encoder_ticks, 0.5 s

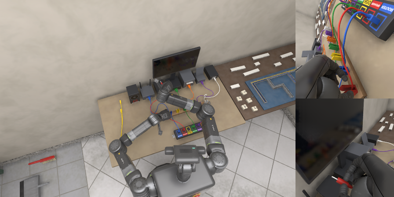R joints 85 19 -69 81 23 -100 134, 679 -136 218, 63 18 -75, 28 -96 0, 0, tips 18 35 106, 19 55 108, 7 45 64, -10 42 57, -22 41 52. L joints 69 17 -73 98 55 -58 -22, 490 -88 58, 43 -1 -90, 1 100 0, 11, tips 15 -28 124, 15 -65 125, 6 -43 74, -10 -40 66, -21 -40 59. Torso joints 250. Base. Camera -59 171 1461, 47 -12 -88, -31 -95 -4
3010,2267,1262,2973,2310,907,3569,0,18,35,106,19,55,108,7,45,64,-10,42,57,-22,41,52,2828,2241,1215,3158,2674,1384,1795,11,15,-28,124,15,-65,125,6,-43,74,-10,-40,66,-21,-40,59,250,0,0,2048

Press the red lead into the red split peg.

3010,2267,1262,2974,2310,907,3569,0,19,38,104,20,51,105,7,45,64,-10,42,57,-21,41,52,2877,2413,1303,3321,2812,1307,1771,11,15,-27,124,15,-66,125,6,-43,74,-10,-40,65,-21,-39,60,250,0,0,2048
